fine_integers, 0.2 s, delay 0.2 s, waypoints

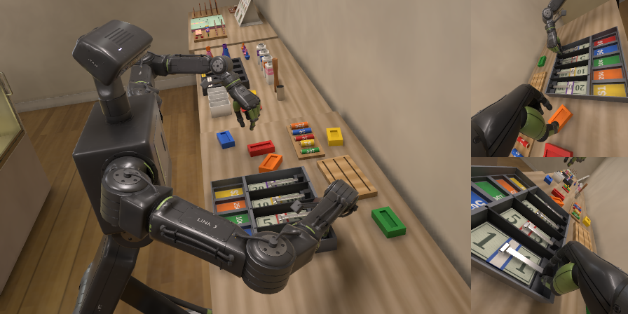R 495 -76 38, 0 0 -100, 2 100 0, 4, tips 15 33 124, 16 59 126, 7 45 63, -10 43 56, -22 41 51. L 353 338 183, 0 -1 -100, -63 78 0, 14, tips 15 -26 124, 16 -68 125, 6 -43 74, -10 -41 66, -21 -39 60. Base. Camera 249 -910 847, 3 85 -53, 99 -12 -12
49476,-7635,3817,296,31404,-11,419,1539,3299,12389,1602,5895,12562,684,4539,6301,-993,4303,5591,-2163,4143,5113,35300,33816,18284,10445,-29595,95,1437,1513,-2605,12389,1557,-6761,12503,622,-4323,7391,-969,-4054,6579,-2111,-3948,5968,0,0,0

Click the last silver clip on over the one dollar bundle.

49185,-7693,1455,138,31379,-118,0,2026,6708,10725,2271,2397,10661,681,4551,6309,-1006,4331,5568,-2125,4141,5114,35166,33794,18326,10440,-29588,82,1462,1508,-2592,12388,1547,-6736,12497,581,-4385,7398,-971,-4054,6577,-2180,-3924,5898,13,-10,2
